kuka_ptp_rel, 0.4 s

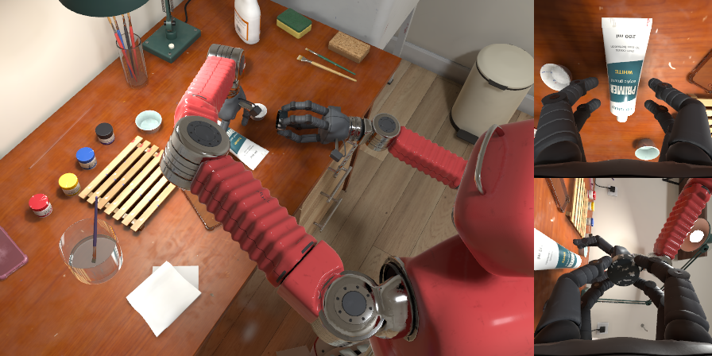R joints 50 9 -54 81 125 -26 -93, 581 194 158, 23 96 14, -20 -9 98, 30, tips 19 -22 147, 18 23 146, -18 22 146, -18 -21 146. L joints 109 35 -122 66 110 -71 -20, 658 316 59, 2 -2 -100, -71 71 -2, 69, tips 19 43 146, 18 -43 147, -18 -43 147, -18 43 147. Torso joints 327. Camera -187 454 1122, 53 -16 -83, -22 -97 4

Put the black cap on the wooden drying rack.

R: PTP_REL {A1 0.77, A2 0.52, A3 -1.16, A4 0.13, A5 1.94, A6 0.79, A7 -0.99}
R: GRIP(14.6)
R: SET_thumb({thumb_x -0.7, thumb_y -1.1, thumb_z 0.3})
R: SET_index({index_x 0.0, index_y 1.6, index_z 0.6})
R: SET_middle({middle_x 0.0, middle_y 0.9, middle_z 0.4})
R: SET_ring({ring_x 0.0, ring_y -1.0, ring_z 0.4})
L: PTP_REL {A1 4.14, A2 8.60, A3 5.65, A4 7.16, A5 12.18, A6 -2.05, A7 9.25}
L: GRIP(70.1)
